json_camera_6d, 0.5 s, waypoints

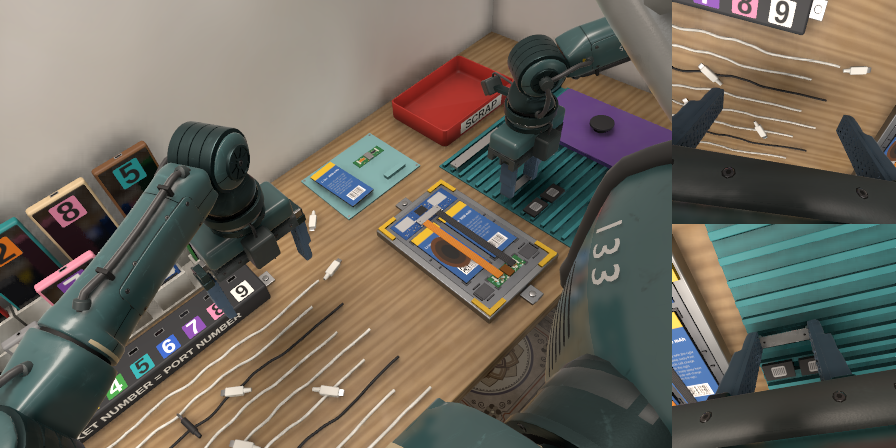R 290 -70 826, 16 63 76, 76 -57 32, 45. L -87 68 657, 16 63 76, 76 -57 32, 110. Base. Camera 655, -16 -63 -76
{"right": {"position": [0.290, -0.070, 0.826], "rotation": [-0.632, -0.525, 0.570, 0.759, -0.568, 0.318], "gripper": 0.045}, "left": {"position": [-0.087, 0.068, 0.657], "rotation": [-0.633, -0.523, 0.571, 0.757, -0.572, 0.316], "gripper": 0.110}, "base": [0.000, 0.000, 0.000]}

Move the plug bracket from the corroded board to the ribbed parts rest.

{"right": {"position": [0.290, -0.064, 0.834], "rotation": [-0.626, -0.529, 0.574, 0.764, -0.563, 0.314], "gripper": 0.060}, "left": {"position": [-0.087, 0.067, 0.657], "rotation": [-0.633, -0.523, 0.571, 0.757, -0.572, 0.316], "gripper": 0.110}, "base": [0.000, 0.000, 0.000]}
